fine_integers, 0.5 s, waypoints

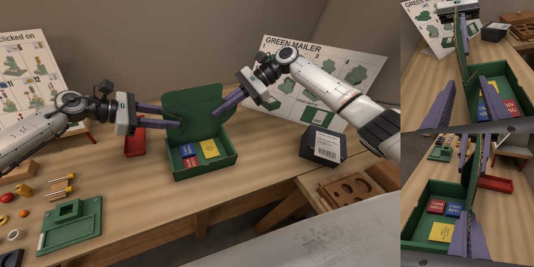R 535 -196 148, 0 82 -58, 100 1 2, 3. L 531 -51 161, 2 -90 -44, -100 -1 -1, 44. Base. Head -17 51. Camera 143 -22 552, 61 -18 -77, -29 -96 0
53488,-19550,14839,-16313,-16663,-8597,264,53126,-5123,16134,15432,-15408,9762,4425,0,0,0,-2932,8862

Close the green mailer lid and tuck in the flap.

53437,-19457,14848,-16299,-16680,-8600,47,53155,-5031,16178,15477,-15337,9845,0,-1,-7,-4,-2944,8857
